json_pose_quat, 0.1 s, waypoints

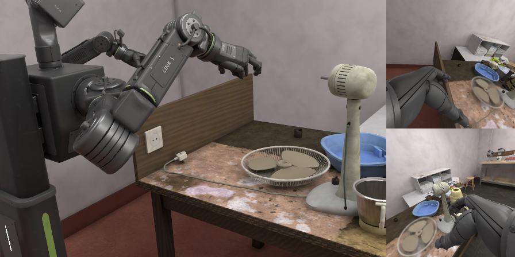R 268 -473 453, 66 32 -68, 44 -90 0, 69, tips 13 -1 104, 20 80 106, 5 81 105, -8 34 55, -18 33 50. L 514 86 376, -9 -79 -60, -98 -2 17, 81, tips 13 10 103, 18 -89 104, 3 -89 105, -11 -90 102, -24 -88 86. Camera -593 -1039 646, 73 61 -31, 62 -78 -7
{"right": {"position": [0.268, -0.473, 0.453], "rotation": [0.092, -0.893, -0.204, -0.391], "gripper": 0.069, "thumb": [0.013, -0.001, 0.104], "index": [0.020, 0.080, 0.106], "middle": [0.005, 0.081, 0.105], "ring": [-0.008, 0.034, 0.055], "little": [-0.018, 0.033, 0.050]}, "left": {"position": [0.514, 0.086, 0.376], "rotation": [0.362, 0.667, -0.598, 0.259], "gripper": 0.081, "thumb": [0.013, 0.010, 0.103], "index": [0.018, -0.089, 0.104], "middle": [0.003, -0.089, 0.105], "ring": [-0.011, -0.090, 0.102], "little": [-0.024, -0.088, 0.086]}}

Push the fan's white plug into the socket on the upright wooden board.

{"right": {"position": [0.308, -0.436, 0.421], "rotation": [0.129, -0.878, -0.291, -0.358], "gripper": 0.060, "thumb": [0.013, 0.002, 0.104], "index": [0.020, 0.079, 0.106], "middle": [0.005, 0.079, 0.105], "ring": [-0.009, 0.034, 0.055], "little": [-0.018, 0.032, 0.050]}, "left": {"position": [0.514, 0.086, 0.375]}}
